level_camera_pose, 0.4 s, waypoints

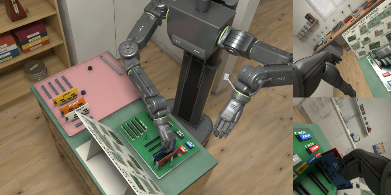R 134 1120 620, -13 91 -39, 65 -22 -73, 0, tips 12 33 103, 20 46 105, 5 46 105, -9 36 47, -19 35 43. L 308 862 582, 0 100 0, 61 0 80, 81, tips 13 10 103, 18 -89 104, 3 -90 105, -11 -90 102, -24 -88 86. Base. Camera 1202, 3 78 63, 100 -4 0
R534780405487591461565478427000t500500500i500500500m500500500r500500500l500500500 L577715396500600500561500580081t500500500i500500500m500500500r500500500l500500500 B500500500

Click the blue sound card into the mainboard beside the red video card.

R533779405487591461564478427003t500498499i500502499m500502500
